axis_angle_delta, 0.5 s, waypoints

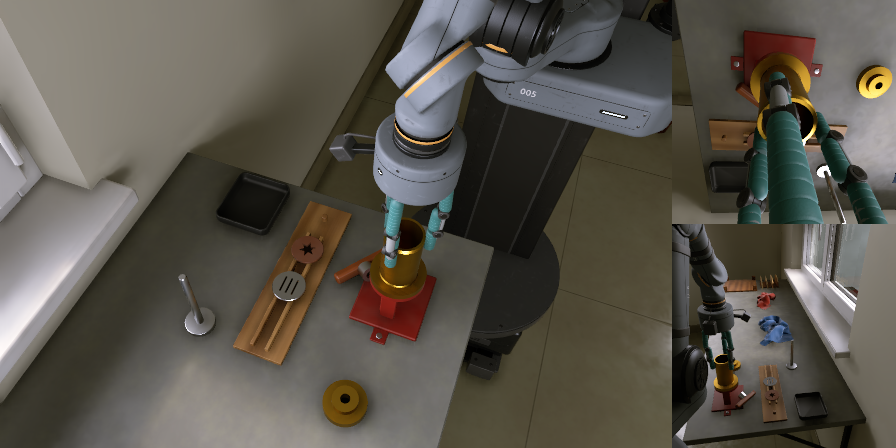R 473 -125 168, 0 0 -100, 65 76 0, 55. Base. Camera 929 -48 826, -55 -21 -81, -37 93 1

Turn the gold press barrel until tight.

position: -0.1 0.0 0.0; rotation: 0.00 0.00 -1.00 55.2; gripper: 4.4
base: 0.0 0.0 0.0
